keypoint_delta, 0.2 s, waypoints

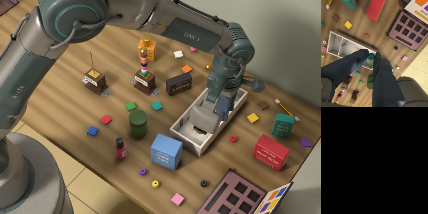R 154 1006 712, 2 100 0, -47 0 -89, 17. Base. Camera 1176, 0 81 59, 100 0 0

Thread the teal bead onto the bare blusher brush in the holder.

R459482536496499496499499505 B500500500
